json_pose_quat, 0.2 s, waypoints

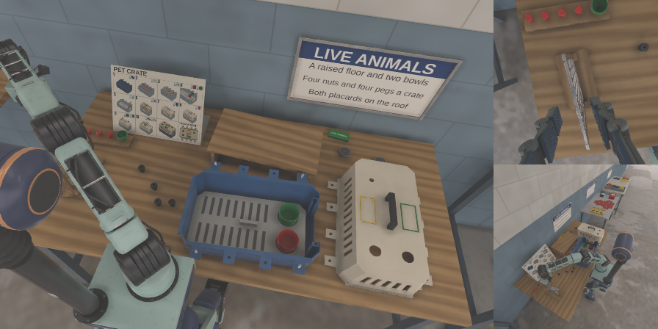R 436 481 324, 1 0 -100, 12 -99 1, 43. Base. Camera -224 -267 1192, 58 5 -81, 16 -98 5
{"arm": {"position": [0.436, 0.481, 0.324], "rotation": [0.003, 0.998, 0.061, 0.007], "gripper": 0.043}, "base": [0.000, 0.000, 0.000]}

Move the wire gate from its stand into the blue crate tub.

{"arm": {"position": [0.432, 0.481, 0.312], "rotation": [0.002, 0.998, 0.059, 0.007]}}
